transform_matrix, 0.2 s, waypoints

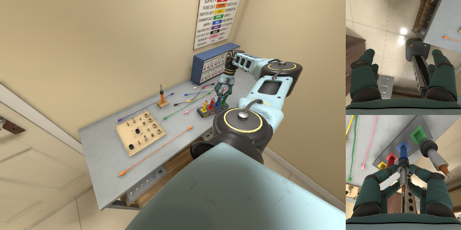R 211 -694 142, -9 23 -97, -93 -37 0, 17, tips 18 -16 131, 19 17 130, -19 6 127, -19 -5 127. L 391 268 328, 0 0 -100, 0 -100 0, 112, tips 19 66 131, 19 -66 131, -19 -66 131, -19 66 131. Base. Head -52 50. Camera 100 -62 616, 40 -51 -76, -78 -62 0
right matrix: 0.355 -0.931 -0.087 0.211 -0.902 -0.365 0.231 -0.694 -0.247 -0.003 -0.969 0.142; gripper: 0.017; thumb: 0.018 -0.016 0.131; index: 0.019 0.017 0.130; middle: -0.019 0.006 0.127; ring: -0.019 -0.005 0.127
left matrix: 1.000 0.001 -0.002 0.391 0.001 -1.000 0.000 0.268 -0.002 0.000 -1.000 0.328; gripper: 0.112; thumb: 0.019 0.066 0.131; index: 0.019 -0.066 0.131; middle: -0.019 -0.066 0.131; ring: -0.019 0.066 0.131
base: 0.000 0.000 0.000
head: -0.901 0.864

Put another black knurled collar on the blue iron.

right matrix: 0.355 -0.931 -0.086 0.211 -0.902 -0.365 0.229 -0.694 -0.245 -0.004 -0.970 0.136; gripper: 0.002; thumb: 0.018 -0.002 0.125; index: 0.019 -0.005 0.121; middle: -0.019 -0.004 0.122; ring: -0.019 0.005 0.122
left matrix: 1.000 0.001 -0.003 0.391 0.001 -1.000 0.000 0.268 -0.003 0.000 -1.000 0.328
head: -0.899 0.865
